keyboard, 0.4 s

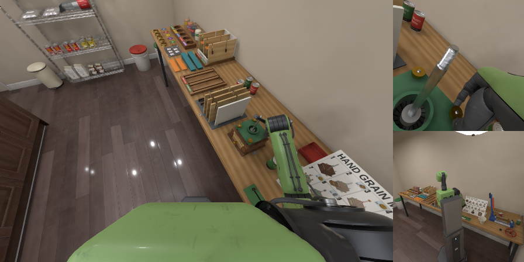R 380 606 366, 0 100 0, 77 0 63, 8, tips 8 30 124, 18 63 126, 6 45 69, -10 41 62. Base. Head 0 58. Camera 736, 0 85 53, 100 0 0

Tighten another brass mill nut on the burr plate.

> z5 thumb -11 -1 0 index 10 1 0
